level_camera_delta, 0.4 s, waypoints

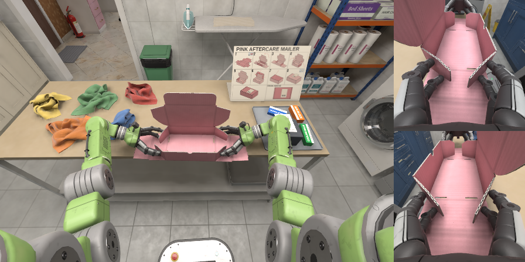R 121 657 452, -88 47 -2, -2 0 100, 121, tips 18 -72 147, 18 65 149, -18 53 147, -18 -56 148. L -180 646 443, 88 47 2, 2 0 -100, 101, tips 18 60 148, 18 -56 151, -18 -40 149, -18 49 152. Base. Head -3 52. Camera 1507, 0 78 62, 100 0 0

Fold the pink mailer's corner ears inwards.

R499506498500500500483t500505501i500496500m500494500r500507500 L500503503500502500416t500457494i500540492m500534491r500465490 B500500500
